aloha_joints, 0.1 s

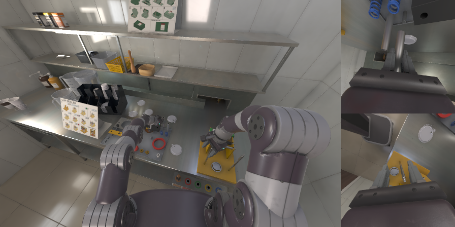R joints 12 -2 30 116 17 39 41, 342 -207 291, 0 19 -98, 92 39 7, 51. L joints 0 67 35 25 70 35 -100, 705 66 129, 52 -54 -67, 72 69 0, 21. Torso joints 854. Base. Camera 26 0 884, 72 0 -69, 0 -100 0
[-0.004, 1.175, 0.618, 0.444, 1.213, 0.612, -1.747, 0.22, 0.213, -0.033, 0.517, 2.030, 0.295, 0.688, 0.717, 0.54, 0.854, 0.000, 0.000, 0.000]

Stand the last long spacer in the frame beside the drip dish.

[-0.024, 1.013, 0.597, 0.631, 1.304, 0.583, -1.850, 0.01, 0.183, 0.041, 0.588, 1.934, 0.508, 0.673, 0.292, 0.54, 0.855, 0.000, 0.000, 0.000]
